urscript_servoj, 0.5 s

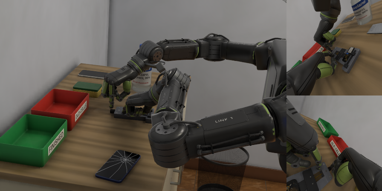R joints 75 47 -76 97 72 -43 11, 573 -125 32, 18 17 -97, 73 63 25, 0, tips 21 44 80, 17 48 125, 6 43 74, -10 40 66, -22 39 59. L joints 72 18 -79 109 35 -78 65, 472 -66 10, 13 -9 -99, -90 41 -15, 0, tips 33 -78 95, 29 -114 120, 5 -41 64, -10 -37 58, -22 -37 54. Torso joints 234. Camera 260 1212 617, 14 -92 -37, -98 -18 7
servoj([1.3076, 0.8271, -1.3253, 1.6971, 1.2635, -0.7553, 0.1843]) # right
rq_move(255) # right
set_thumb([0.021, 0.044, 0.080]) # right
set_index([0.017, 0.048, 0.125]) # right
set_middle([0.006, 0.043, 0.074]) # right
set_ring([-0.010, 0.040, 0.066]) # right
set_little([-0.022, 0.039, 0.059]) # right
servoj([1.2508, 0.3092, -1.3847, 1.9071, 0.6025, -1.3635, 1.1347]) # left
rq_move(255) # left
set_thumb([0.033, -0.078, 0.095]) # left
set_index([0.029, -0.114, 0.120]) # left
set_middle([0.005, -0.041, 0.064]) # left
set_ring([-0.010, -0.037, 0.058]) # left
set_little([-0.022, -0.037, 0.054]) # left
set_torso([0.234])

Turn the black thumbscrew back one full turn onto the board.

servoj([1.2682, 0.8022, -1.3360, 1.6930, 1.2034, -0.7271, 0.2175]) # right
set_index([0.017, 0.047, 0.124]) # right
set_middle([0.007, 0.044, 0.074]) # right
servoj([1.2481, 0.2921, -1.3999, 1.8581, 0.6625, -1.3915, 1.1097]) # left
set_thumb([0.033, -0.079, 0.095]) # left
set_index([0.023, -0.082, 0.126]) # left
set_ring([-0.010, -0.038, 0.058]) # left
set_little([-0.022, -0.038, 0.055]) # left
